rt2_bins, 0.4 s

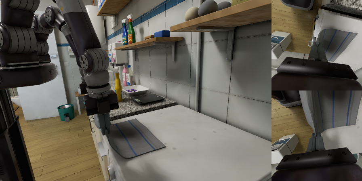R 304 -469 127, 4 7 -100, 100 0 4, 5. L 306 -227 128, 3 -18 -98, 100 0 3, 5. Camera 233 -906 357, 38 89 -24, 91 -41 -6

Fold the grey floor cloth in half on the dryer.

0 177 125 114 127 125 128 255 177 126 115 128 122 128 255
